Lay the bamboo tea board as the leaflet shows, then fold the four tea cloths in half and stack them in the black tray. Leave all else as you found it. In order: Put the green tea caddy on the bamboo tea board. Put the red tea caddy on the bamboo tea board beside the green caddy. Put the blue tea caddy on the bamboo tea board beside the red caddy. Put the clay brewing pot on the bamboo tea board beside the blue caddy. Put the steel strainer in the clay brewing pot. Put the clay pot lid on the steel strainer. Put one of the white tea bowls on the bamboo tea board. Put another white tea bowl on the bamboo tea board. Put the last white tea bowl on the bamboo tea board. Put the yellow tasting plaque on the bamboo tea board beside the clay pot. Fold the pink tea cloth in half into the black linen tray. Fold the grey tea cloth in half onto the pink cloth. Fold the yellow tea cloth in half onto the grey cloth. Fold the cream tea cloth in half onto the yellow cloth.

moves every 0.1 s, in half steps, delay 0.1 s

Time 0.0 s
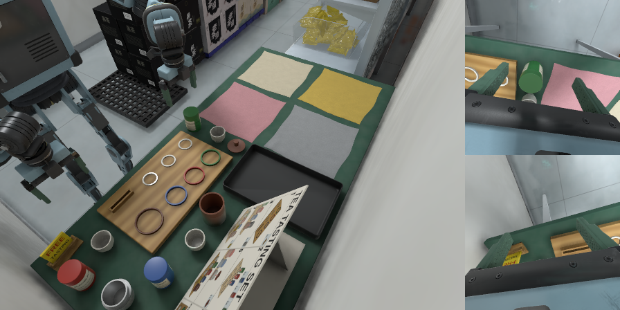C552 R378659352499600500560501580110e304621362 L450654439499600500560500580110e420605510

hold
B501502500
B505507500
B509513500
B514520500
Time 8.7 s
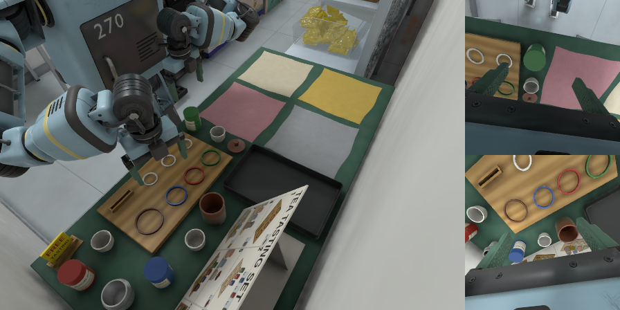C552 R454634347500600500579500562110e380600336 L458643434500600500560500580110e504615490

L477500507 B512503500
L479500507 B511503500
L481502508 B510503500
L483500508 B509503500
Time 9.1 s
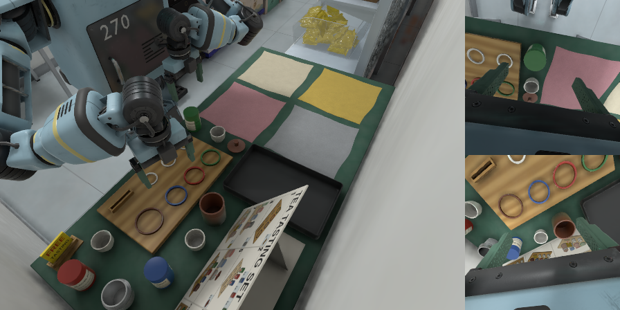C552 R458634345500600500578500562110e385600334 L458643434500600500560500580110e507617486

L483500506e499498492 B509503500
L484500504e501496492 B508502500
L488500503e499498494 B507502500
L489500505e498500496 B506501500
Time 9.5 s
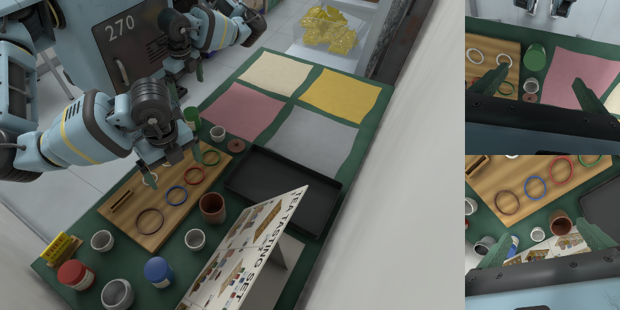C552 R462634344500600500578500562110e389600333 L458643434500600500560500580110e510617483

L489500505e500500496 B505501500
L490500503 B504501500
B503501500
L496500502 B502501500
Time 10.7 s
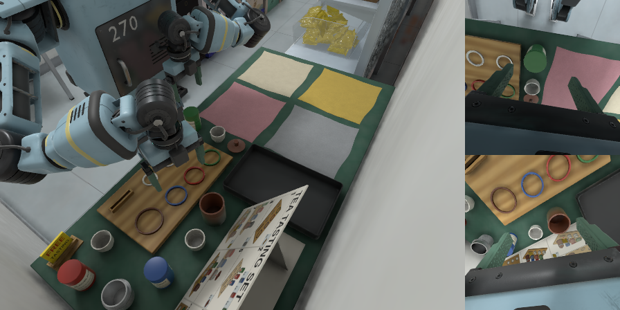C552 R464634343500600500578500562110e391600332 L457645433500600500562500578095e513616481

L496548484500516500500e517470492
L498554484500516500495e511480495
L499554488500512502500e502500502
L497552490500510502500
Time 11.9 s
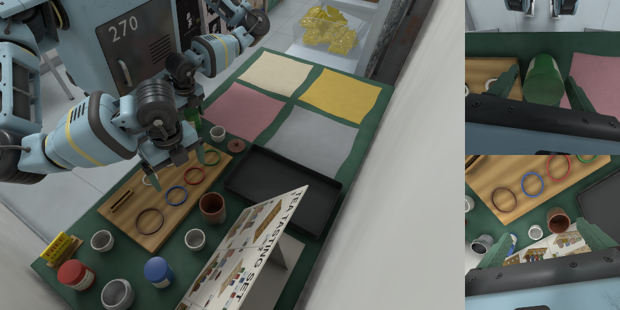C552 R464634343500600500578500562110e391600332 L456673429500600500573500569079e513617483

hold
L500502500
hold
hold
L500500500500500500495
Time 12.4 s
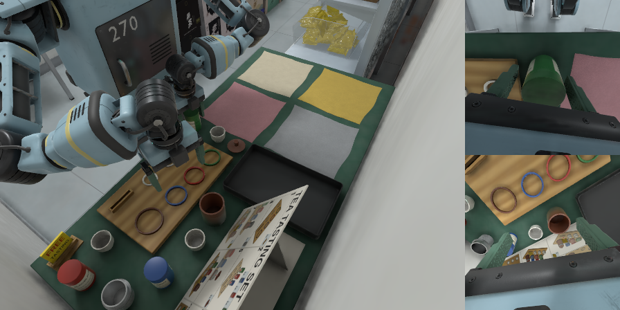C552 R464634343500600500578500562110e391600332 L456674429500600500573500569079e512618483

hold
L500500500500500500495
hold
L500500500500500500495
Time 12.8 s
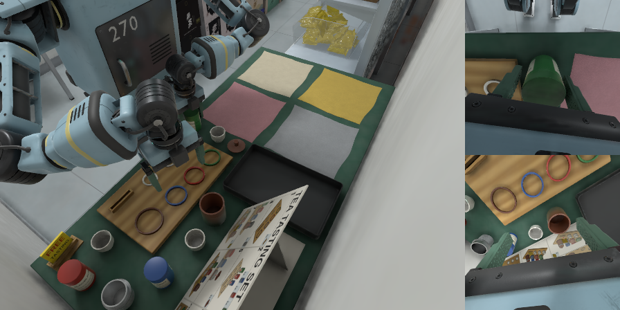C552 R464634343500600500578500562110e391600332 L456674429500600500573500569069e512618483

hold
L500500500500500500495
hold
L500500500500500500495
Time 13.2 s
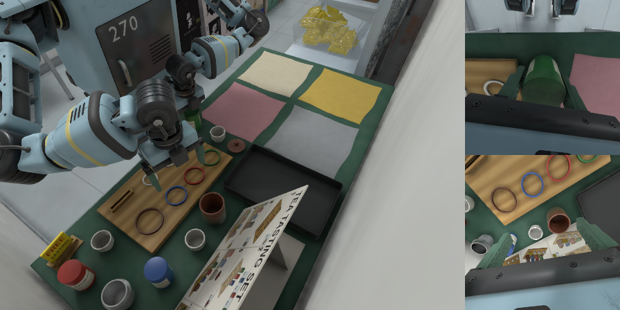C552 R464634343500600500578500562110e391600332 L456674429500600500573500568059e512618483

hold
L500500500500500500495
hold
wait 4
L500492500
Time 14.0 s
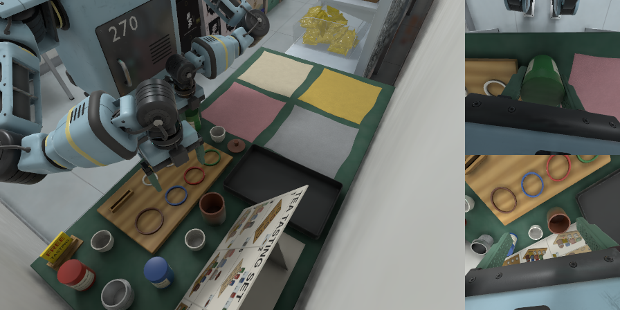C552 R464634343500600500578500562110e391600332 L456674429500600500573500569053e512618483

L500484500
L500470498
L500460496
L504456487e510476481
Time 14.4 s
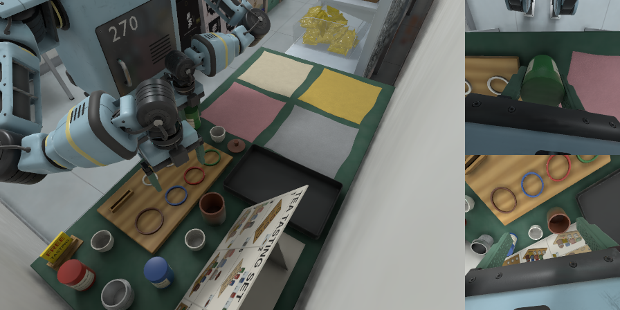C552 R464634343500600500578500562110e391600332 L456670429500600500573500569053e513617483

L509458479
L516464464
L520474453
L525486442
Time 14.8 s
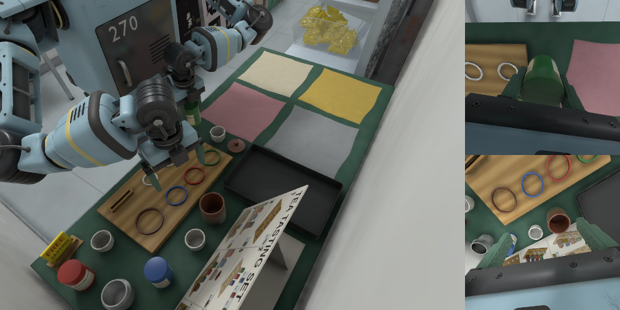C552 R464634343500600500579500562110e391600332 L459662423500600500573500569053e514612478

L530494436
L532498432
L532500430
L532500430
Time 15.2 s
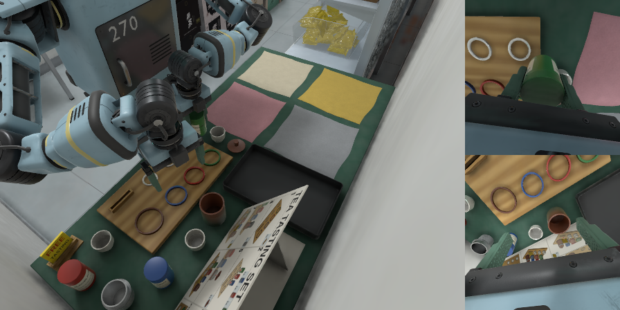C552 R464634343500600500578500562110e391600332 L465660409500600500573500568053e513609471

L530500432
L528502436500500498500
L525506444
L521514455
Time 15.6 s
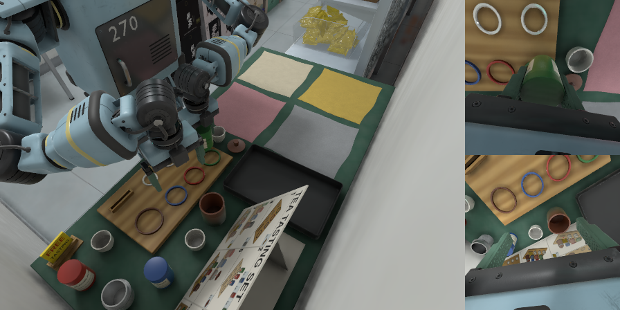C552 R464634343500600500578500562110e391600332 L471661395500600501573499568053e509606463

L514520468
L508522481
L505520491e495500495
L502516498
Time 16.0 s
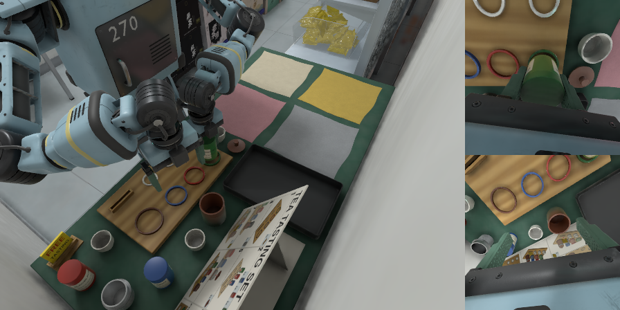C552 R464634343500600500578500562110e391600332 L474665389500600500573500569053e506606459

L500510500
hold
L500502500
hold
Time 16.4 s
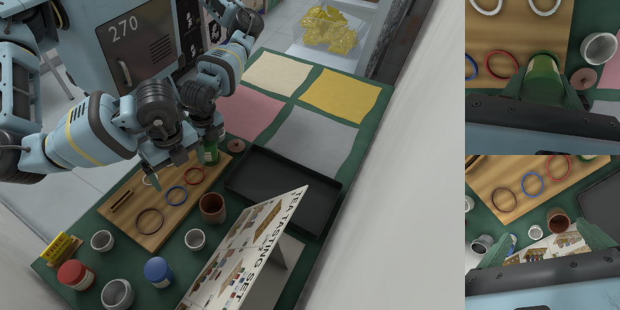C552 R464634343500600500578500562110e391600332 L474667389500600500573500569053e506606459

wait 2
L502500500
L504502501
L504504501
L502506502
L500506502
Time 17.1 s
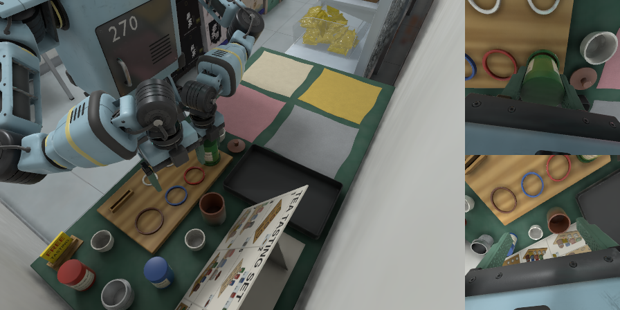C552 R464634343500600500578500562110e391600332 L475668389500600500573500568053e506606459

L500506502
L500504500
L502506500
L500506500
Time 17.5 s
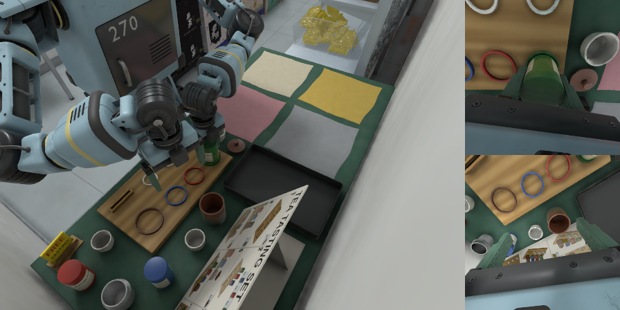C552 R464634343500600500578500562110e391600332 L475669389500600500573500569053e506607460

L500506500
L500506500
L500500500
hold
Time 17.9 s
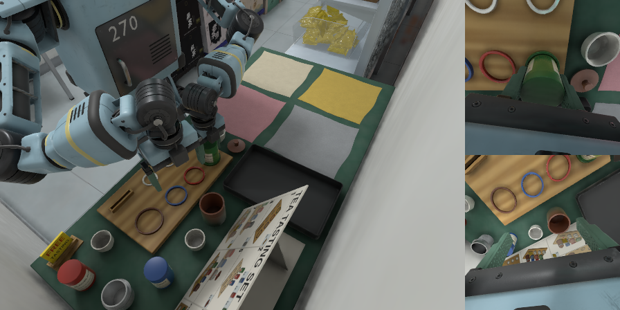C552 R464634343500600500578500562110e391600332 L475670389500600500573500568053e506607460

hold
hold
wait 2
L500500500500500500522
hold
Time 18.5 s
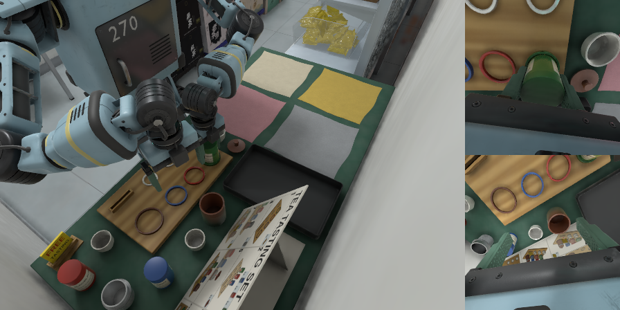C552 R464634343500600500578500562110e391600332 L475670389500600500573500568053e506607460

hold
hold
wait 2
L500498500
L500492500
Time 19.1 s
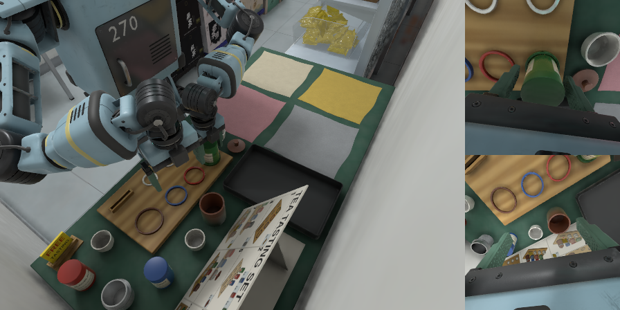C552 R464634343500600500578500562110e391600332 L475670389500600500573500568075e506607460

L500484500
L500470500
L500458500
L500446504
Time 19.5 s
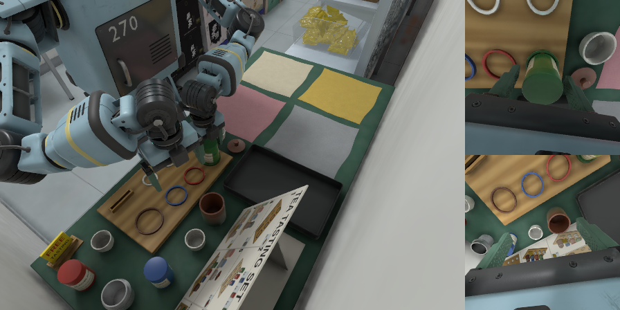C552 R464634343500600500578500562110e391600332 L475666389500600500573500569075e506606460

L501442510
L504444520
L506452532
L508464547
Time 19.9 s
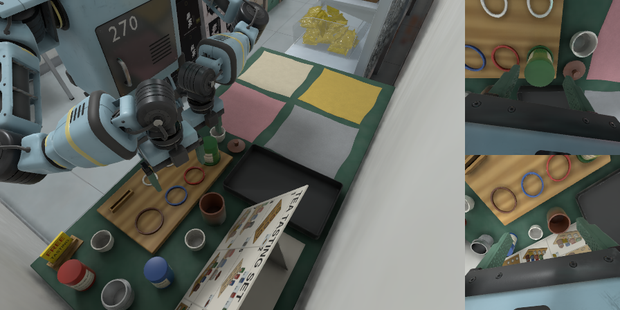C552 R464634343500600500578500562110e391600332 L475654391500600500573500568075e510602461

L509476559e533492542
L509484569
L511488573
L511490575
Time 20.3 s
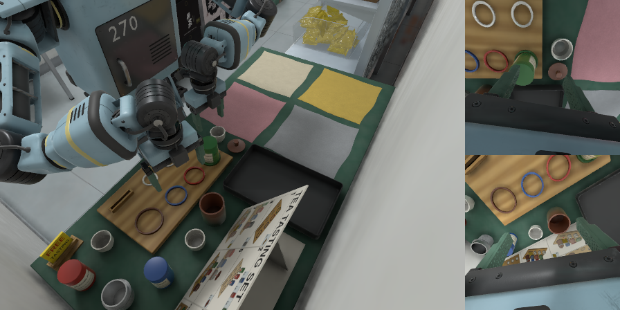C552 R464634343500600500578500562110e391600332 L477648403501600500573500568075e517600470

L511490575
L509490573
L511490569
L509492559
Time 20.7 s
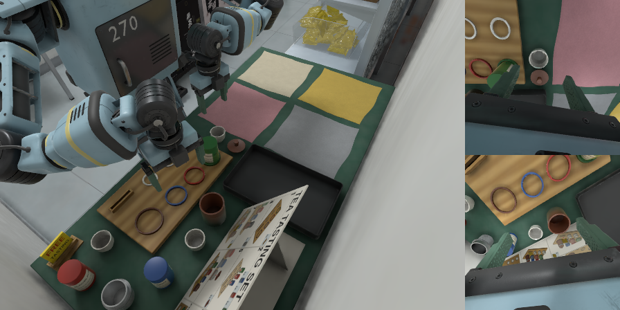C552 R464634343500600500578500562110e391600332 L480646420500600500573500568075e523601483

L506494550
L504496534
L503496522
L501498510
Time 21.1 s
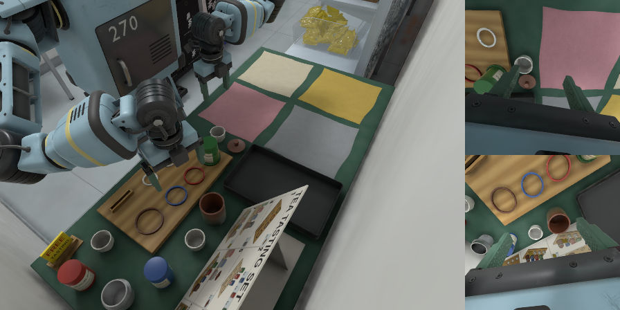C552 R464634343500600500578500562110e391600332 L481644430500600500573500568075e526600493

hold
hold
hold
R500500498
R498504496500504498500
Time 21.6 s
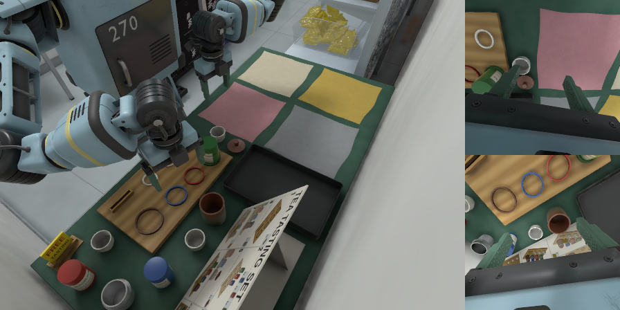C552 R464634343500600500578500562110e391600332 L481644432500600500573500568075e526600494

R493508491500510498500e488514503
R488512485502514498500e483524508
R485516480501518496500e477530511
R478518472499522494500e469532512
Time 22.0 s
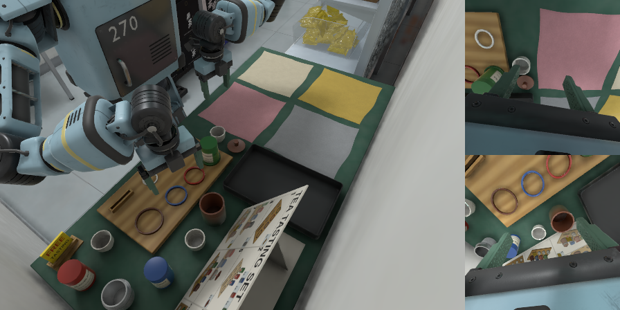C552 R463636340502600501583498556110e389603333 L481644432500600500573500568075e526600494

R471524465500528496500e464534515
R463526460500532496500e458536517
R454528453498536496500e450536520
R445532448496540497500e446536521 L500502500
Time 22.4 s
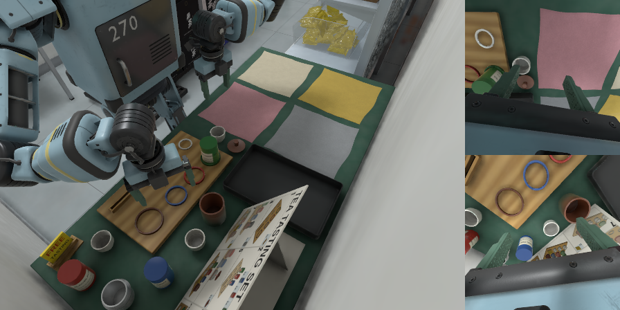C552 R456641333506600500593495537110e381610336 L481644432500600500573500568075e526600494

R436528443494542499500e442534523
R424530441494542501500e441532526
R416526440492544503500e439526528
R410526443490542503500e439520528
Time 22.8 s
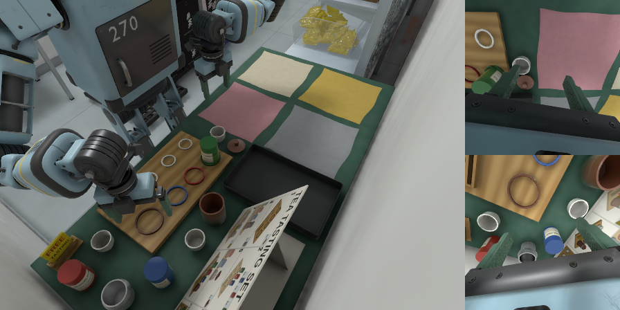C552 R441647321505600494600495506110e369617341 L482644432500600500573500568075e526600494

R406520445489542505500e441516526
R407518449487538508500e445512525 Le504494500
R410512455487536508500e448506523
R414504460489532507500e454502520
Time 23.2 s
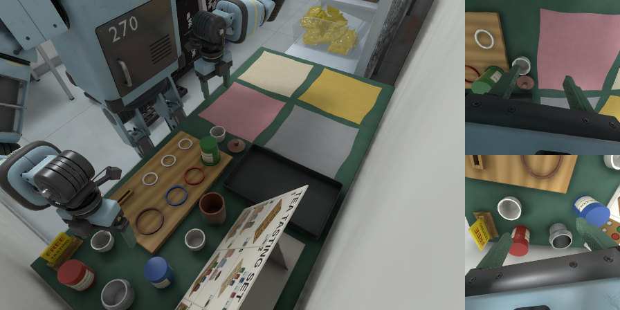C552 R421651309498599484597498477110e356621347 L482644431500600500573500569075e526600494

R423504467491528507500e462502519
R436500474491522507500e468500514
R451498480491516505500e475498511
R466500486495512505500
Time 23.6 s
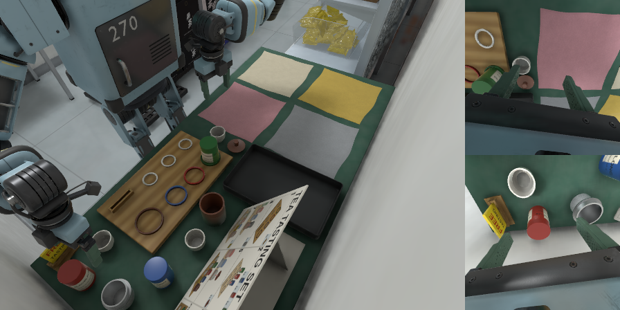C552 R405652303490597479591500459110e348621351 L481644432500600500573500568075e526599494

R483498492496506502500
R494502499
R498502500500500500500
R500500500
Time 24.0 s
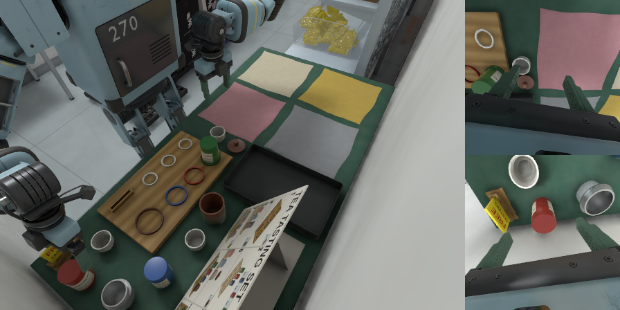C552 R402651301488597477589500455110e345621352 L481644432500600500573500568075e526599494

hold
R500502500500500500497
R500504498e496494497
R500508496500500500491e491488493
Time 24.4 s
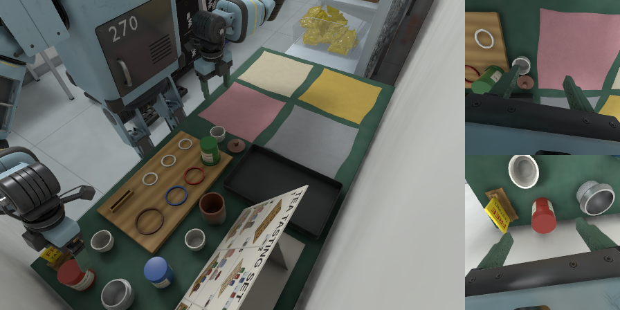C552 R402652301488597477589500455107e345621352 L481644432500600500573500568075e526599494

R497514492e489486493
R495520489500500500489e490490497
R492526485e494496501
R492534485500500500493e496502502
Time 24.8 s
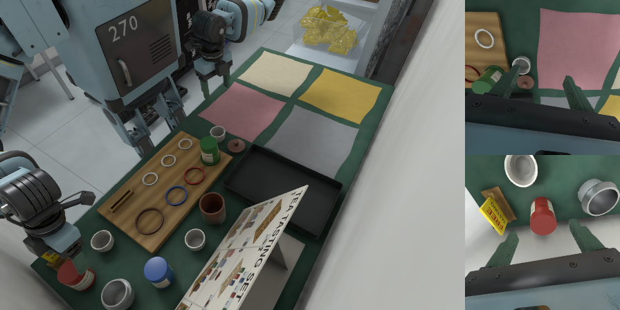C552 R401655299488597477589500455088e343619351 L481644432500600500573500568075e526599494

R494538485
R494538487500500500497
R495536489
R497538492
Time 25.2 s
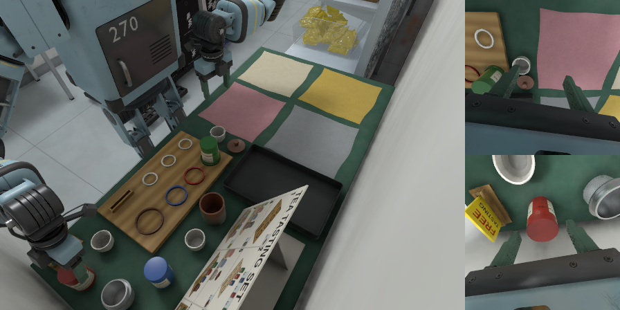C552 R400663296488597477589500455078e343619351 L482644432500600500573500568075e527600493

R497540494
R497536494
R498530496
R500524498
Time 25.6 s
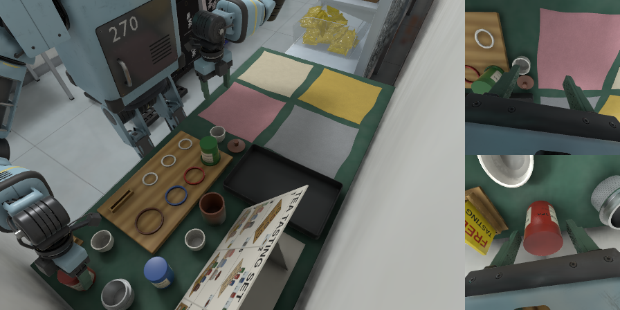C552 R399671295488597477589500455078e343622353 L481644432500600500573500568075e527600493

R500518498
R500510498
R500504500
hold
